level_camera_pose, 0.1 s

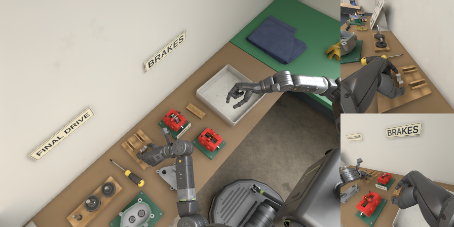R 264 909 520, -53 71 -47, -78 -18 60, 11, tips 15 28 124, 15 65 125, 6 44 75, -10 40 66, -22 39 60. L -137 1053 354, -49 71 51, 73 0 69, 31, tips 15 -15 125, 15 -79 125, 7 -43 75, -10 -40 66, -21 -39 60. Base. Camera 1904, -1 89 46, 100 1 0
R566727380447571453422482560011t500500500i500500500m500500500r500500500l500500500 L466763339451571551573500569031t500500500i500500500m500500500r500500500l500500500 B500500500

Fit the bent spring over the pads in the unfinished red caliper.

Ri499500500l501500499 L466763339452571551573500569030t500499500i500501500m500499500r500500501l500500501
